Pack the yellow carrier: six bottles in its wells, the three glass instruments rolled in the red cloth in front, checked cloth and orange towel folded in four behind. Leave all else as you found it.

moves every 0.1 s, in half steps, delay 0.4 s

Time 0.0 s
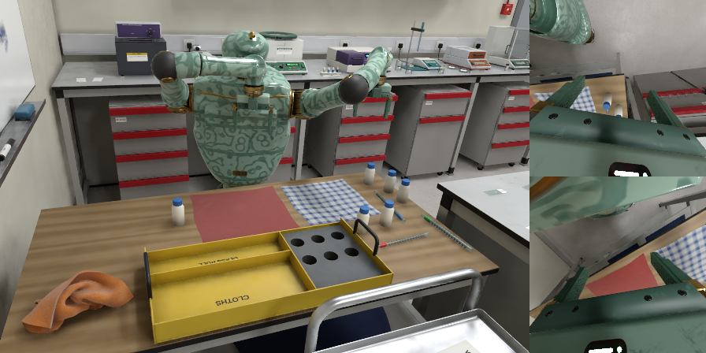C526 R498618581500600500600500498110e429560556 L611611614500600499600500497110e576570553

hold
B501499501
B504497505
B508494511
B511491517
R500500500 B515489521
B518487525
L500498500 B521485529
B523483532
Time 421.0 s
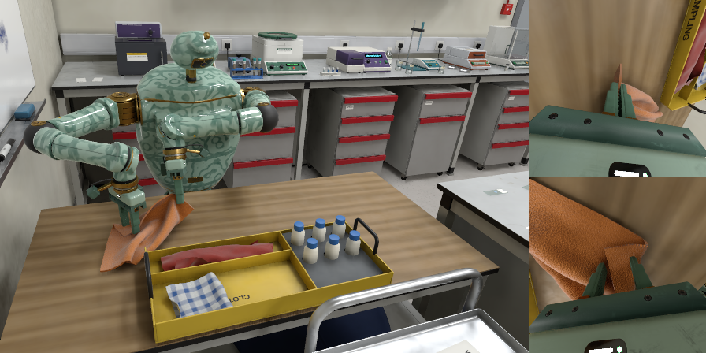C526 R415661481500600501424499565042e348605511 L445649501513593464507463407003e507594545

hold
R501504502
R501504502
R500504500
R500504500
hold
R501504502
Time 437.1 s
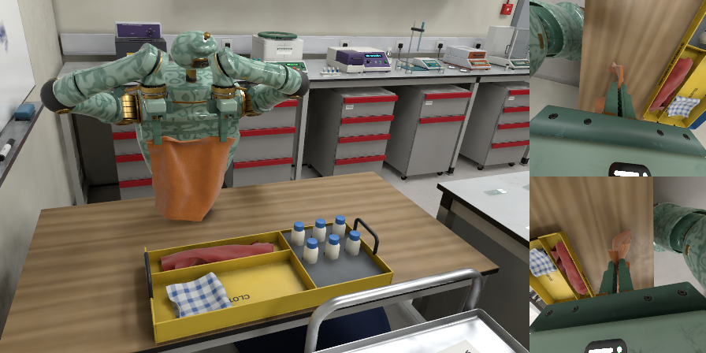C526 R434601501500600500466499594005e366574510 L476603516499600500534500406003e530570560

R531478517 L537478521
R524482514 L530480519
R519488509 L522484513
R512492507 L517488508
R505496505
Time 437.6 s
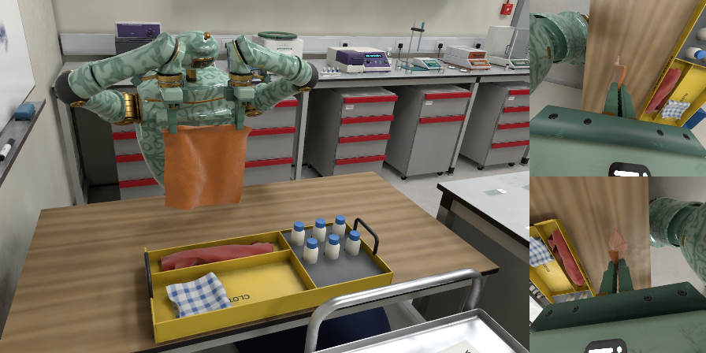C526 R444595506500600500466499594005e376569511 L488595522499600500534500406003e538565568

L503498503
hold
hold
hold
hold
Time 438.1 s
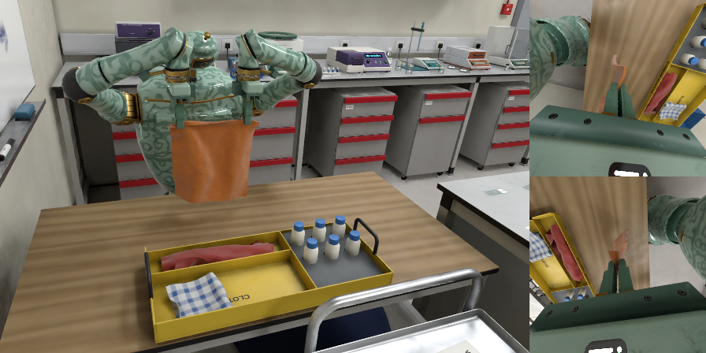C526 R448593508500600500466500594005e381566512 L492593524499600500534500406003e542563572

hold
hold
hold
hold
hold
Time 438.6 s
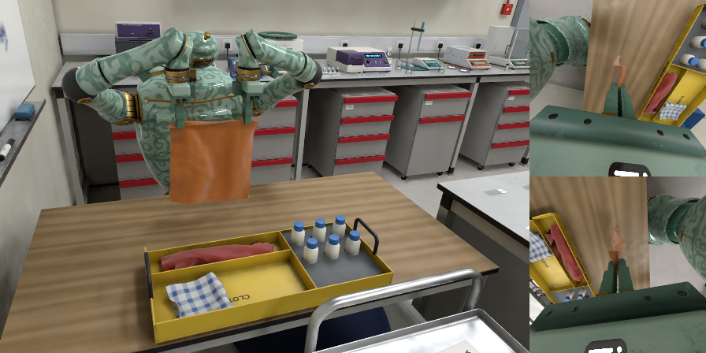C526 R448593508500600500466500594005e381566512 L492593524499600500534500406003e542563572

hold
hold
hold
hold
hold
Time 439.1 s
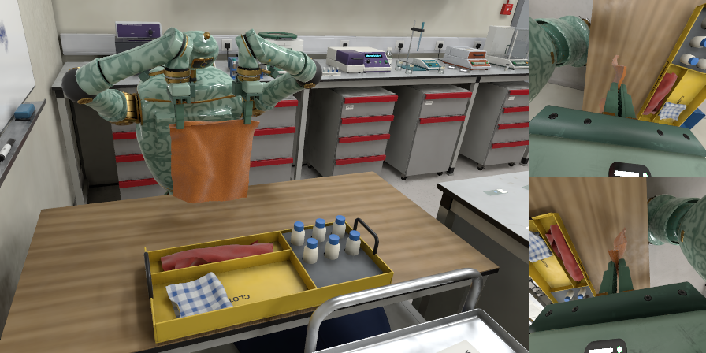C526 R448593508500600500466500594005e381566512 L492593524499600500534500406003e542563572

hold
hold
hold
hold
hold
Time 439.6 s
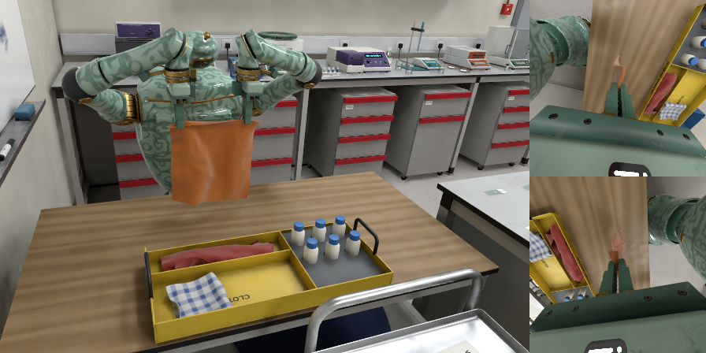C526 R448593508500600500466500594005e381566512 L492593524499600500534500406003e542563572

hold
hold
hold
hold
hold
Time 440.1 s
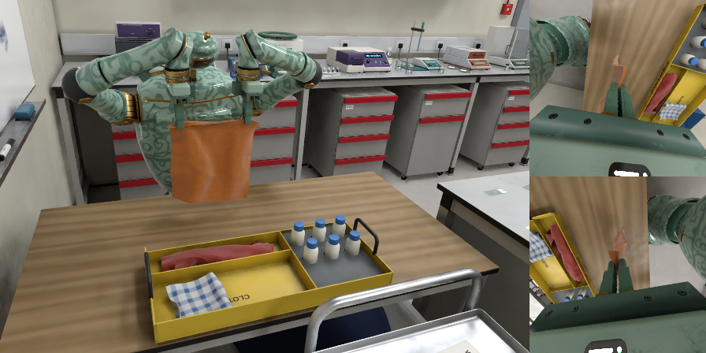C526 R448593508500600500466500594005e381566512 L492593524499600500534500406003e542563572

hold
hold
hold
hold
hold
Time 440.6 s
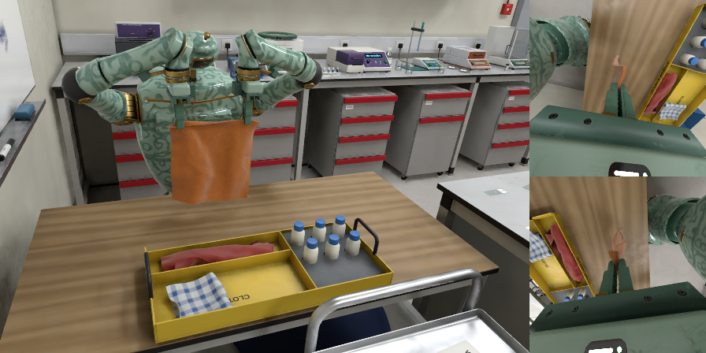C526 R448593508500600500466500594005e381566512 L492593524499600500534500406003e542563572

hold
hold
hold
hold
hold
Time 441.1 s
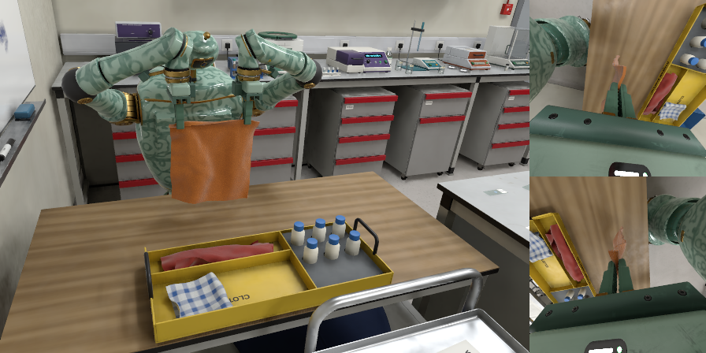C526 R448593508500600500466500594005e381566512 L492593524499600500534500406003e542563572

R501506498 L501506498
R500516494 L503514495
R501528489 L506522490
R502532485 L507524488499500498500
R505532480 L508524483
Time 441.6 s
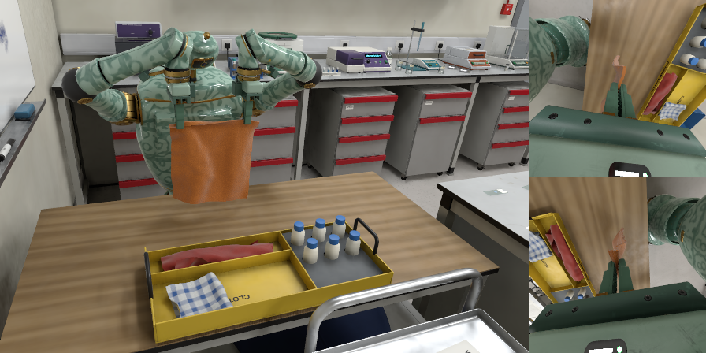C526 R448593508500600500466500594005e381566512 L492593524499600500534500406003e542563572

R507530478498500499500 L511524479
R507524473 L512522474498500499500
R508520469496500499500 L513520470
R510518466 L514518467498500499500
R510518466496500499500 L514516467498500499500
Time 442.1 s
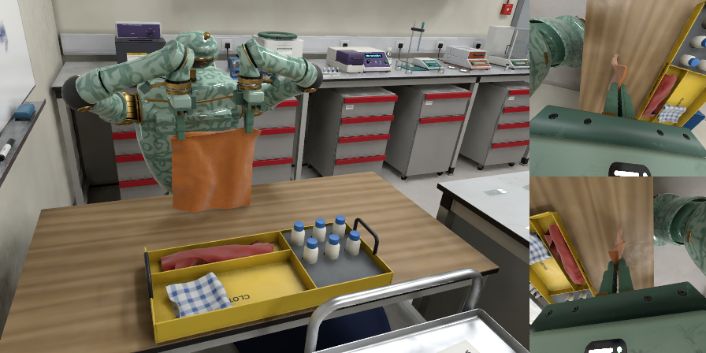C526 R449600504500600500466500594005e381571509 L494599521500600500534500406003e542566571

R512516466 L514516467495500497500
R510516466496500499500 L514516467
R510518466496500499500 L515518469495500497500
R510518466496500499500 L514520467
R510520466494500500500 L514520467495500497500
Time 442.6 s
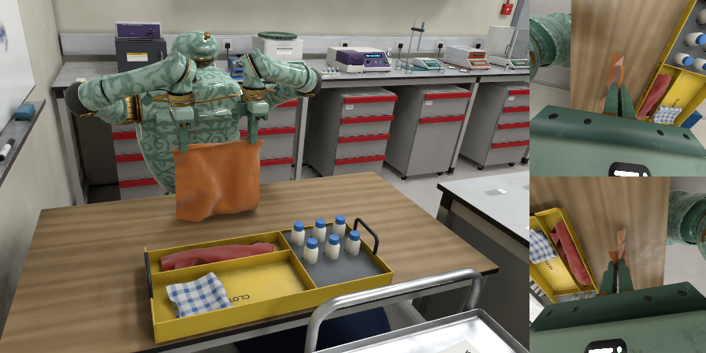C526 R452606496501600498466502594006e383575508 L497604512500600498534498406003e542570568

R510520466493500498500 L515520469495500497500
R510520466493500498500 L515520469493500498500
R510520468494502500500 L515520469493500498500
R510522468494500500500 L515522469495498497500
R508522469493500498500 L515522469495500497500
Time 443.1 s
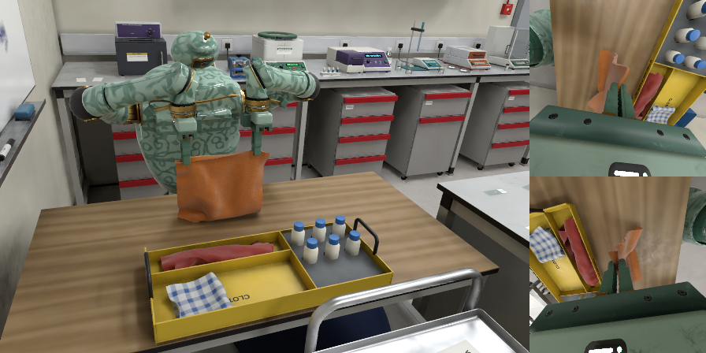C526 R455611487502600494465506594006e386577507 L500609503502600494534494406003e540573565

R508524467493500498500 L513524472495500495500
R508524469493500498500 L513524472493500496500
R509524471493500498500 L513524472493498496500
R509524471493500498500 L513524472493500498500
R508524469494500500500 L513526472493500498500
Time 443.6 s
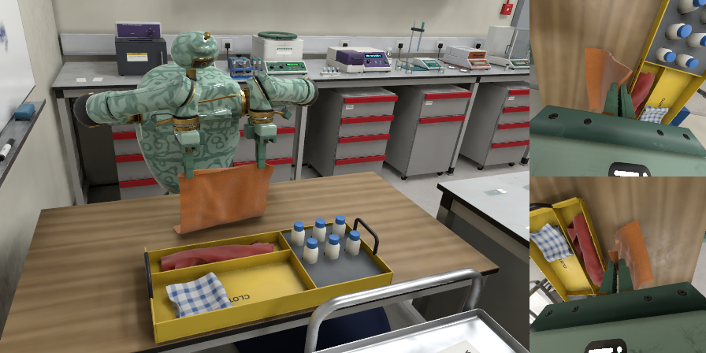C526 R458617478504599490466511593006e388581506 L503615495503599490534489407003e539577562

R509526471494502500500 L513526472493500498500
R507526473491502498500 L514528476493500496500
R504528476491500496500 L511528479493500496500
R503526481491500498500 L510526483493498496500
R502522485493500498500 L509522487493498496500
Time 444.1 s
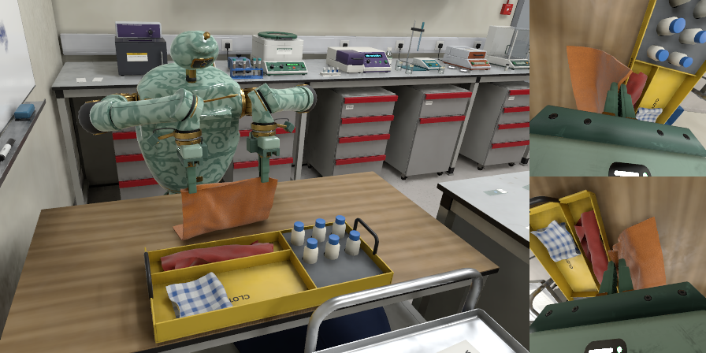C526 R461624471506599485466516593006e391586505 L506622487505599485534484407003e538581559

R501516489494500500500 L506516492
R498510492496500499500 L505510495495500497500
R497506497
hold
hold
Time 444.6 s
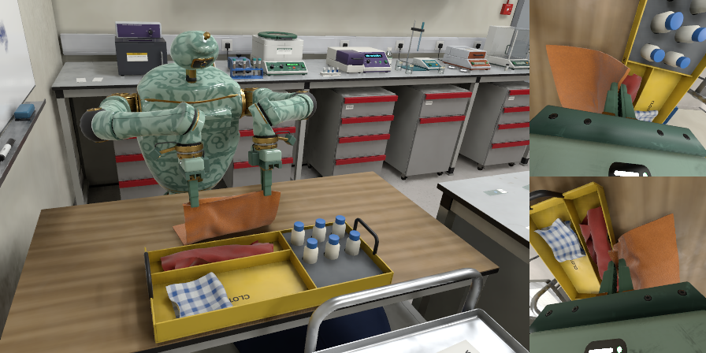C526 R463631466508597479466523591006e392591504 L508629482507597479534478409003e538586558

hold
L502500501
hold
hold
hold
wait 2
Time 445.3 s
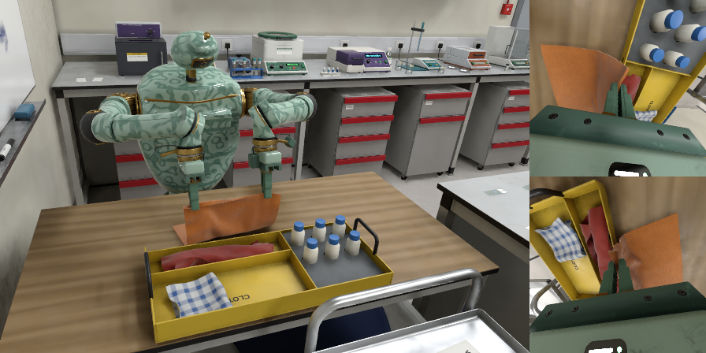C526 R464632465509597478466524591006e392592504 L508630481508597477533476409003e538587558

R495498505496500501500 L500500508498498499500
R492498510494500500500 L496502518496498499500
R488498516492498500500 L492504525493496498500
R487498520490496501500 L491506527491494496500
R487500522489496499500 L489508530491494496500
R487502522489496499500 L489508530491494498500
R487504522491496498500 L489510530491494498500
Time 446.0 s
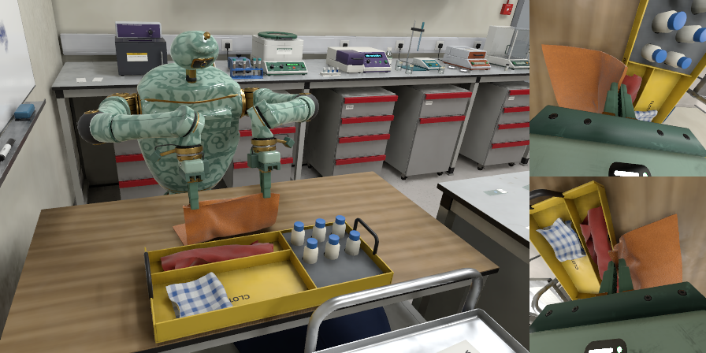C526 R463633466509596475466526590006e390593503 L507631484508597475534474410003e540588559

R487506522492496500500 L489512528491496498500
R487510520492496500500 L489516528491496498500
R489514520492496500500 L490518525491496498500
R488514518489498499500 L490518525491496496500
R488514518489498499500 L488518526491494498500
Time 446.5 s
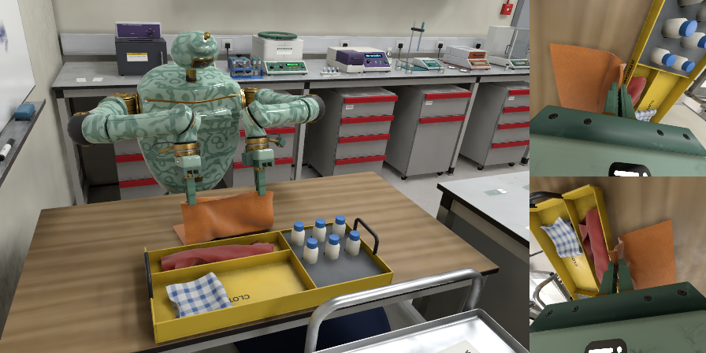C526 R460633472512594467463535586006e383594503 L504634491511594467538466414003e546590563

R486516518492496500500 L488520526491494498500
R488516518492496500500 L490520525493496498500
R488516516492498500500 L492520523493496498500
R489516515492498500500 L490522523491496498500
R490518517492496500500 L490524523491496498500
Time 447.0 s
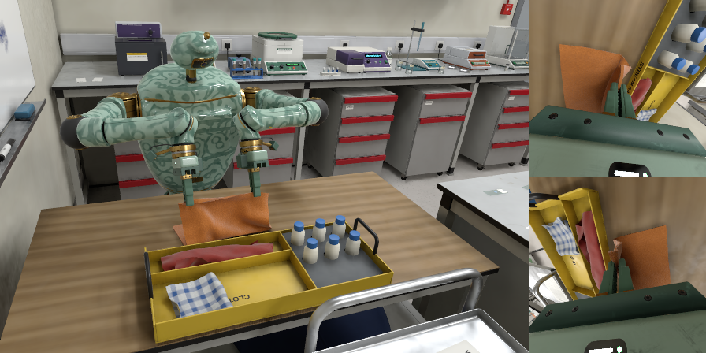C526 R458637477514591460461542582006e378597503 L501639497514591460540458419003e549593565

R490520517492496500500 L492524523493496498500
R489520515492496500500 L491524521494494500500
R489520515492498500500 L491526521494494500500
R491520515492498500500e490498501 L493526520493496498500
R491520513494498500500e492494502 L493526520493496498500
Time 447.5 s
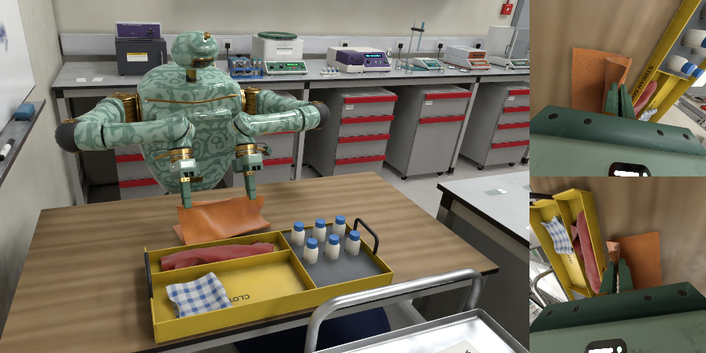C526 R456642481516587454458548577006e374600503 L498645503516587454542452423003e551597566

R491520513494496500500 L491526521494496500500
R489522515494496500500 L491528519494496500500
R489524515494498502500 L492530519
R491524513496500501500e498502501 L494530518498498499500
R492522510e498494501 L496524516498498499500
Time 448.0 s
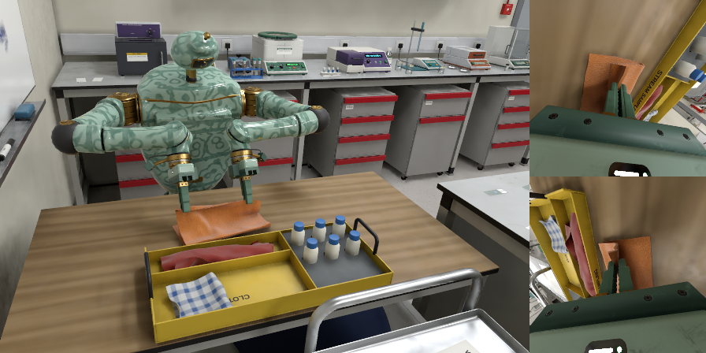C526 R454648485518584449456553573006e371601503 L495652507518584449545447428003e551601566

R492518510498500501500e498494501 L495520512498498499500
R494514508498500501500e498498501 L496516509e497500497
R495510503 L498512507e497494497
Le499494498
L501502504
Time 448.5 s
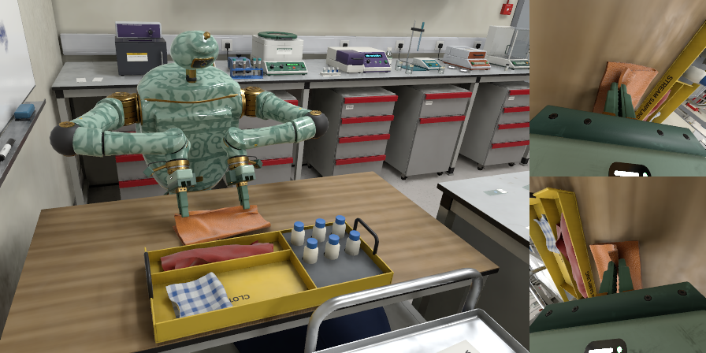C526 R452654488519582447455556570006e370602503 L493659511519582446545444431003e551605566

R498498501
hold
L501500504
R497502503 L500498506
R497504505 L498496509
R496508507 L497494511
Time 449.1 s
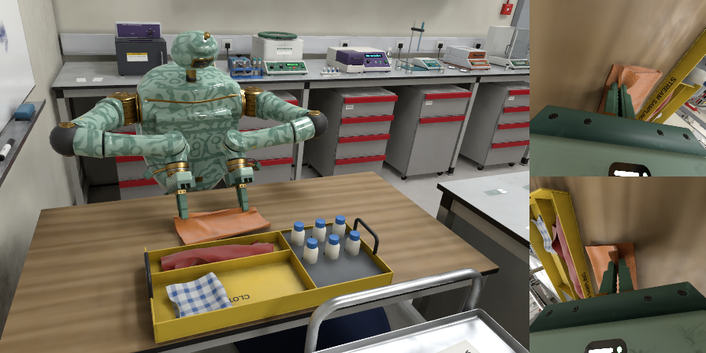C526 R451656489519582446455556569006e370602503 L493661512519582446546444431003e550605565

R496510509 L497494513
R496512507 L497496513
R495510505 L497498511
R497506503 L498498509
R497504503 L498498507
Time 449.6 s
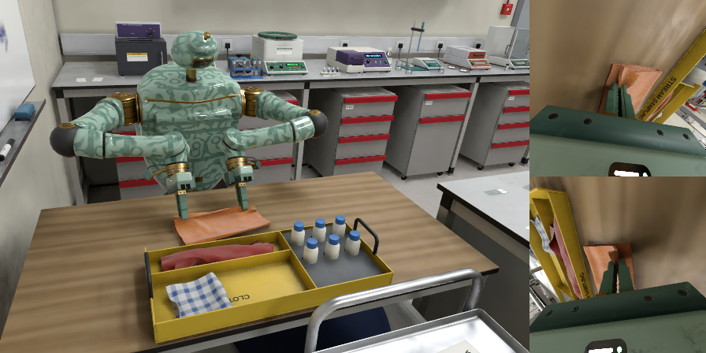C526 R451658490519582446455556569006e370603503 L492660514519582446545444431003e550604565

hold
hold
hold
R500498500498500501510 L502498501498500501511
R500498500498500501508
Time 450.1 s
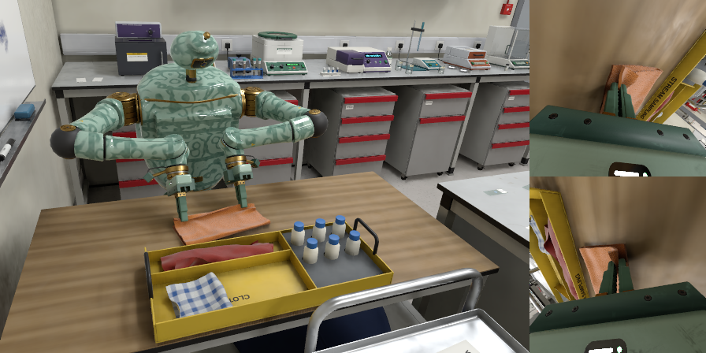C526 R451660491519582446455556569006e370605503 L492660516519582446546444431003e550604565

hold
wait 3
R494498510 L494498508e495488495
R491498519502500499500 L488498518e492484492
R485498529 L486496524502500499500e492490492
R485498531 L490496517
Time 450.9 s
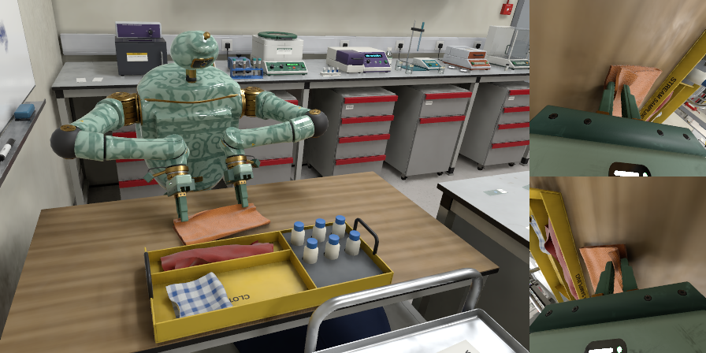C526 R451660491519582446455557569014e370604503 L492660516519582446546444431014e551604566

R491498521
hold
hold
hold
R493498514 L498498507502504501500
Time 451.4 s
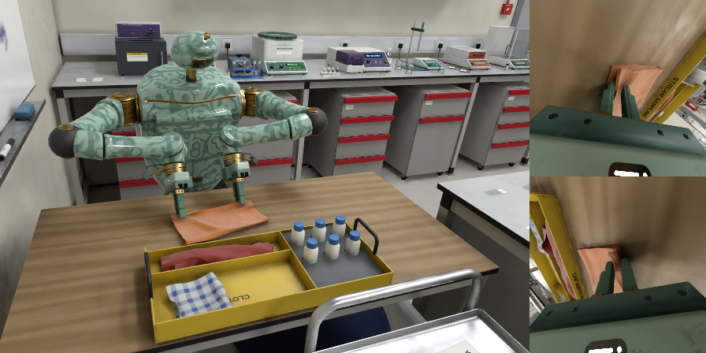C526 R448660496520582446455556569014e368604504 L490659519519582446546444431014e549602564

R486496524501498502500 L493496514504510501500
R477486524499492504500e483480505 L489494521509520502500
R471476516500484508500 L488490524513526501500
R466466505499478513500 L488482516511528495500
R466464496500476515500 L490474501510528489500
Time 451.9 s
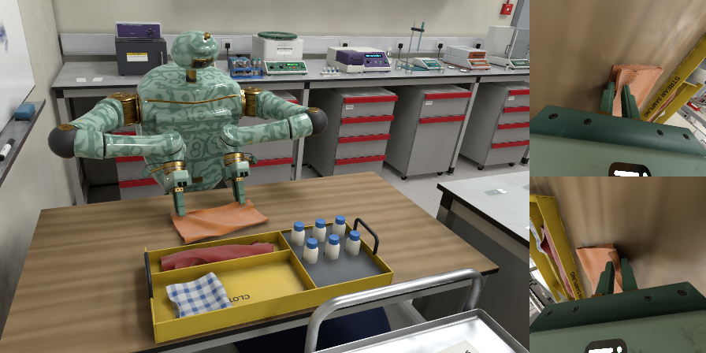C526 R447660499520582446455556569014e368604504 L489659520518583447545445429014e549602564

R466462490500474515500 L492470494509530485500
R466464488500474515504 L492468494509530485500
R467472484500474515500 L492468494509530485500
R468478479500474515503 L492470492509528485504
R469482475500474515500 L488474487509528485500
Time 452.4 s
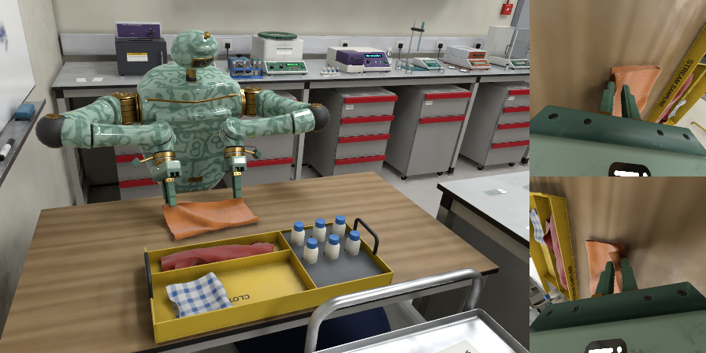C526 R439652501520584449439551560014e360598506 L487655523510587452523451416014e551599567

R469482475498474515503 L485480481507528486503
R467484476498474515500 L484482479507528486500
R467484476499474513503 L484484479509528485504
R467484476499476513500 L483484482509530485500
R467482476498474515503 L482484480509530485503
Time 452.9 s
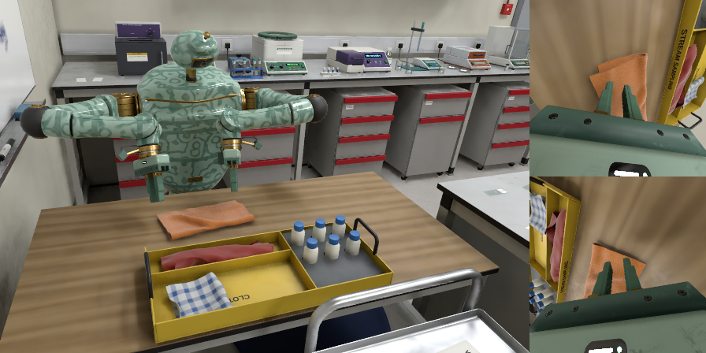C526 R430646495521586454420542542024e347593512 L484648520510589456493457410021e549591565

R469482477498474515500e474486519 L484482479507528486500
R469482475500474515503e478486518 L484482479507528486504e475472490
R467482476500474515500 L485482481509528487500
R467482478498474515503 L484482479509528485503
R467484478498474515500 L485484481507530486500
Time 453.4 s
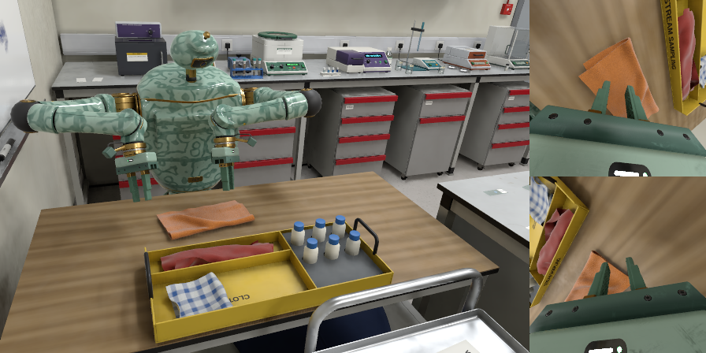C526 R421642488520588458407531521030e338592517 L480644515512591460464467413028e542585561

R469484475500474515503 L484484479507530486503
R467482476500474515500 L484482479509528485500
R467482476498474515503 L484482479509528485504
R467482476498474515500 L482482480507528486500
R469484477500474515500 L485484481507528486500
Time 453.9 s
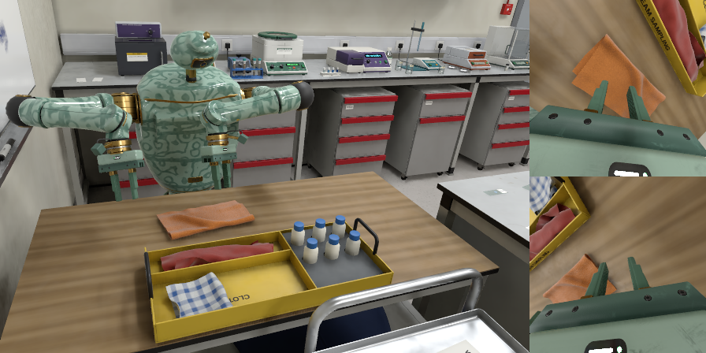C526 R413637482518590461402518497039e333589522 L476640509514592464438479424038e535579559

R472486480499478513500 L487486483507526488500
R477488483498482509503 L490488486506520490503
R482490488498488507500 L493490489502514493500
R488492493500492506500 L495492495501510496500
R493496496 L498496499501506498500
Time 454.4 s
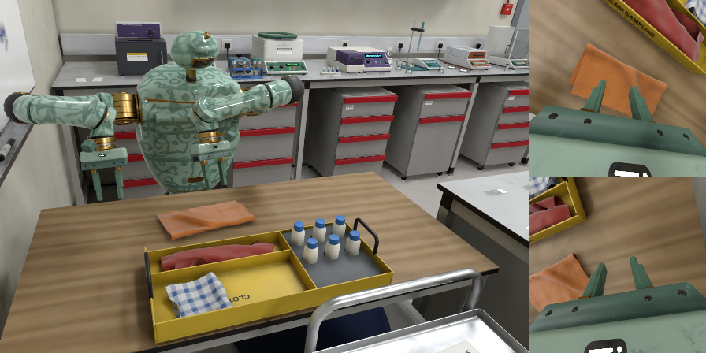C526 R404633475514592465404505474042e330588525 L472636504518593467419495441042e526574556

R499498498500498500500
hold
R501498502 L498498501
hold
L498500501
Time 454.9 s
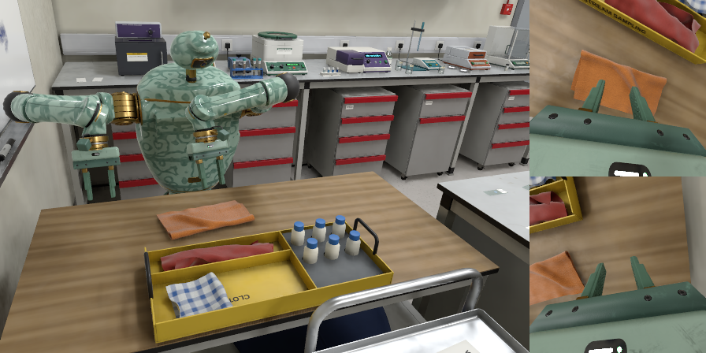C526 R401632472512593465406500466045e329587525 L470634502519593468413500450045e522572555

L489504497
L475508490
L461512483502500499500
L451514480504500499500
L449514478
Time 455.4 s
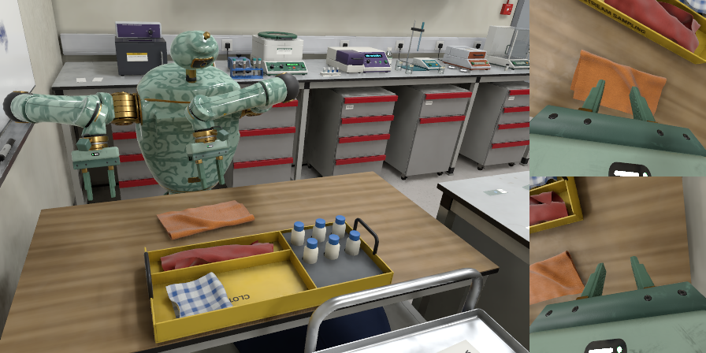C526 R401631472513593465406500466045e329588525 L470634501519593468413500450045e522572555

L449516480501502498500
L449516480501502498500
L449516478502502499500
L449518478502500499500
L451520480502500499500
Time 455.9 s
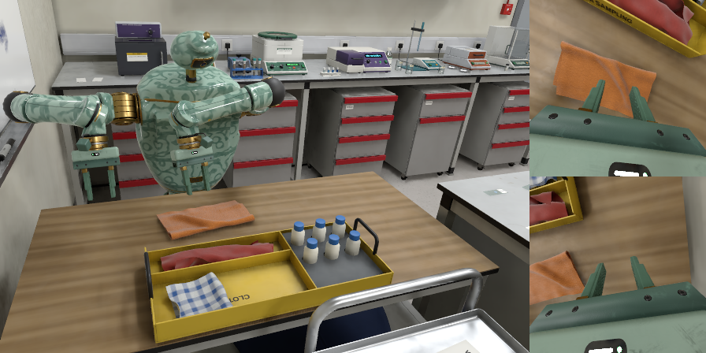C526 R401631472513593465406500466045e329588525 L458638496520593470413502450045e511575550

L458528482
L465536484500502500500
L474538488
L481534492
L486526495
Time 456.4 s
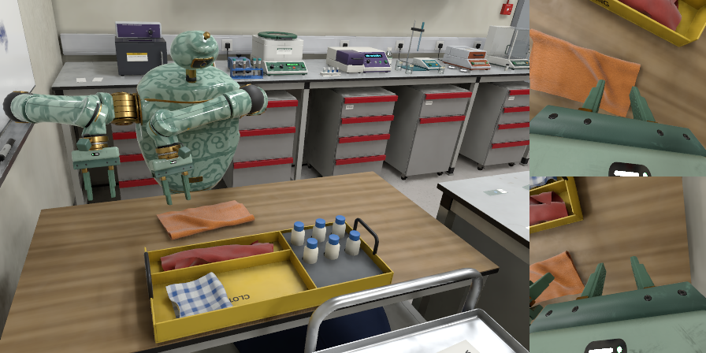C526 R401631472513593465406500466045e329588525 L445643491521594472413505451045e494581547

L491518498
L496508499
hold
hold
L501506502
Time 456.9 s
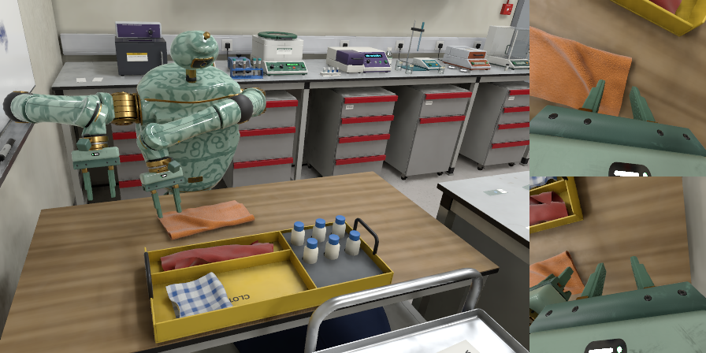C526 R401631472513593465406500466045e329588525 L439652488521594472413505451045e486588546

L501514502
L499522502
L499524502500498500500
L499522502
L501518502
L500514500
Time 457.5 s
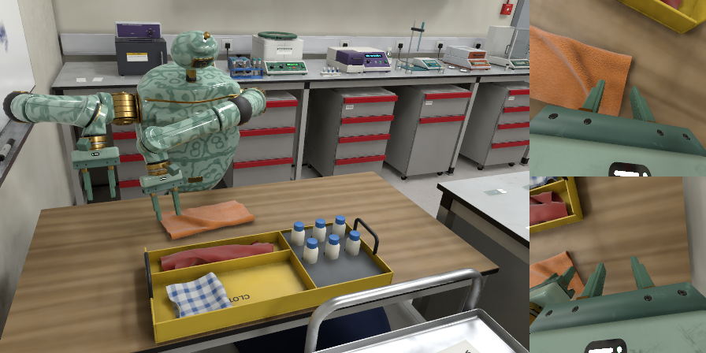C526 R401631472513593465406500466045e329588526 L439654488521594472413505452045e486590546

L500510500e499516496
L499504502502500499500
hold
hold
hold
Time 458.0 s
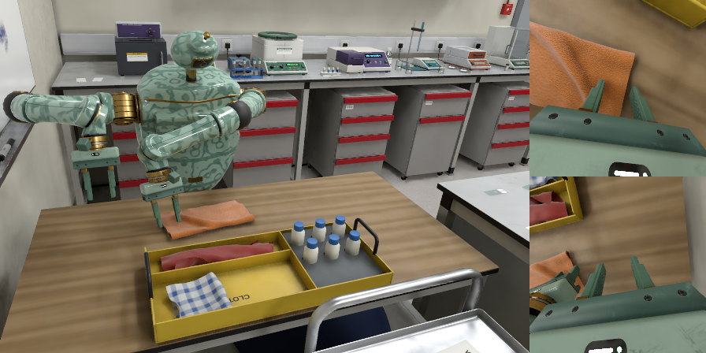C526 R401631472513593465406500466045e329588525 L439660488521594472413505451045e485593545

hold
L500502500
L502504499
L502506499
L502506499
L502506499
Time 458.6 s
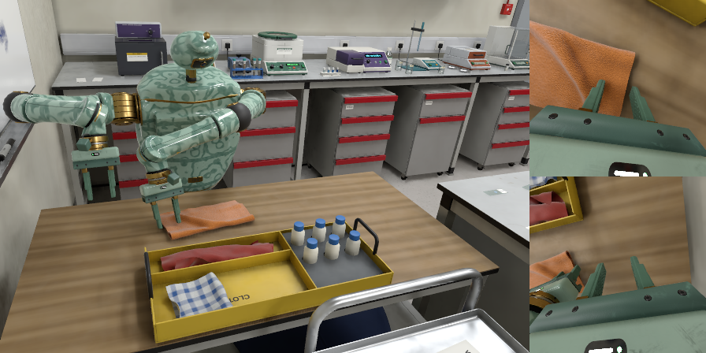C526 R401631472513593465406500466045e329588525 L439660488521594473413505451045e485595545

L502508499
hold
hold
hold
L502506499
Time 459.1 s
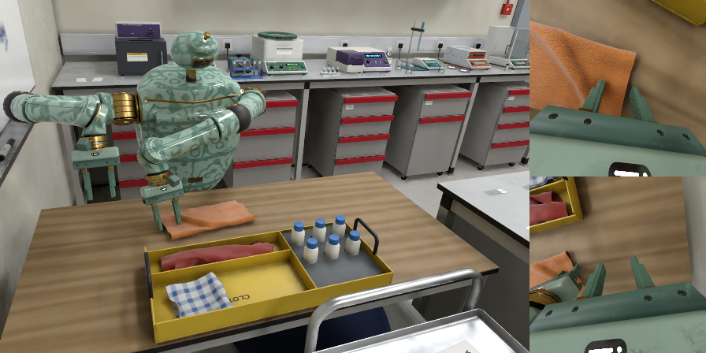C526 R401631472513593465406500466045e329588525 L439662488521594473413505451045e485596545

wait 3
L502506499499500498500
hold
L504508499501500496500
L504508501503500495500
L504508501
hold
